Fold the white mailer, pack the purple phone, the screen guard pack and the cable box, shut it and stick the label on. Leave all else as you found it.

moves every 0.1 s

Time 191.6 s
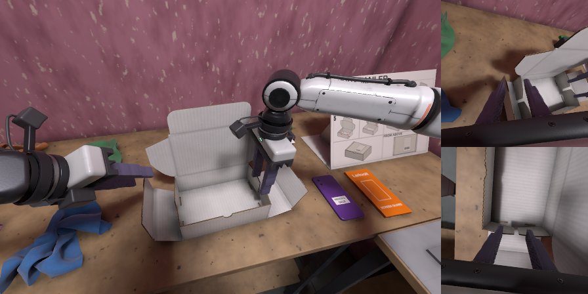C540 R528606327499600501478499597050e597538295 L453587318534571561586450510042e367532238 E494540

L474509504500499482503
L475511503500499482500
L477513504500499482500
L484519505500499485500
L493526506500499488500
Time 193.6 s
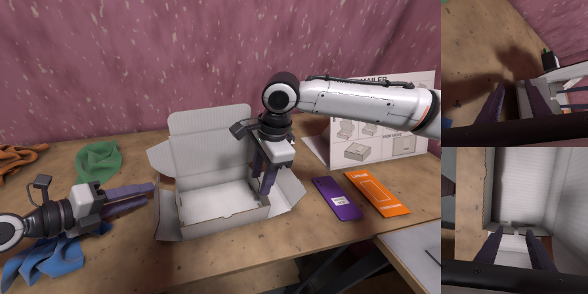C540 R528606327500600500478499597050e596538295 L453610324561548563552416513045e367536239 E494540

L523494509500497506500e516479533
L517495506500497507503e514482525
L511497504500498505500e511484518
L507499502e508492511
L503501501499500501500e503499504
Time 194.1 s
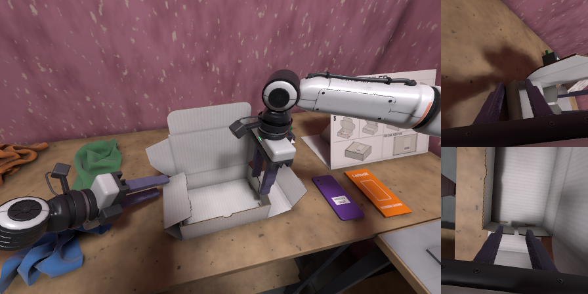C540 R528606327500600500478500597050e596537295 L460607327554552566559420515047e373527250 E494540

Le500499501
hold
hold
hold
hold
L503502502495507499500
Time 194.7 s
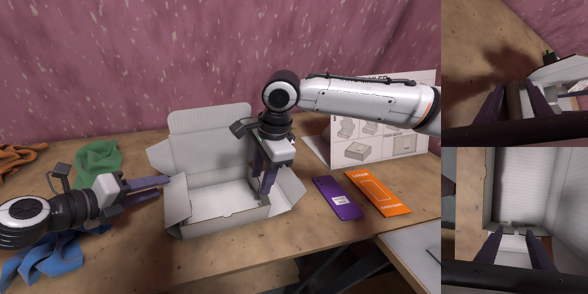C540 R528606327500600500478500597050e596538295 L460607327554552566559421515048e373527251 E494540

L505502502491513498500
L505501501489514498500
L505500500488514500500
L508497501490510504500e516480516
L511494503493505508500e520475517
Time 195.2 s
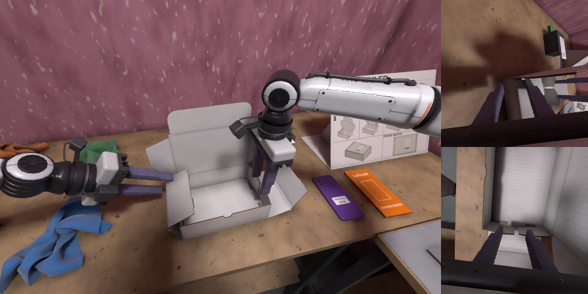C540 R528606327500600500478500597050e596537295 L463606327566562541563423515048e377521254 E494540

R501510498 L508496503496502507500e515482512
hold
hold
hold
hold
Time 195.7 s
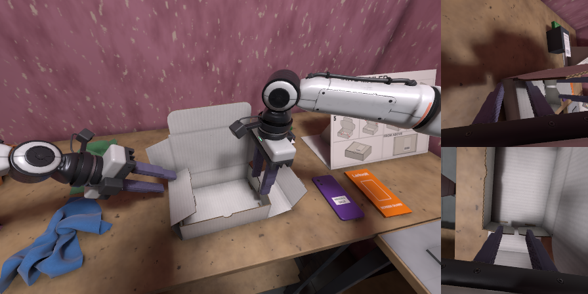C540 R528606327500600500478499597050e596537295 L465604328563568538567428516048e381516257 E494540

Le499503500
Le496506498
Le494509497
Le494511497
Le493513496
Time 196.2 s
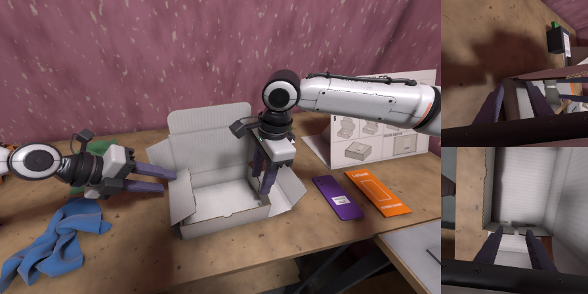C540 R528606327500600500478499597050e596537295 L465604328563568538567428517048e378520256 E494540

Le492514495
Le492516495
Le492518495
Le492521495
Le493521495
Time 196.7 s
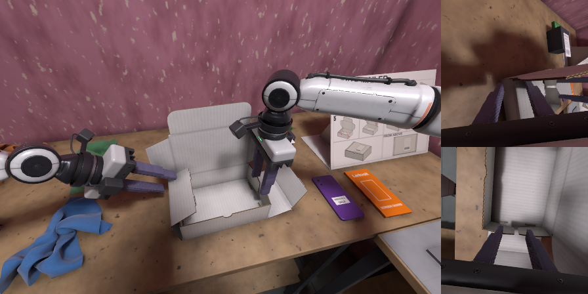C540 R528606327500600500478500597050e596537295 L465605328563568538567428517048e374529253 E494540

Le494521495
Le494522494
Le496522496
Le496522496
Re500503500 Le497521495
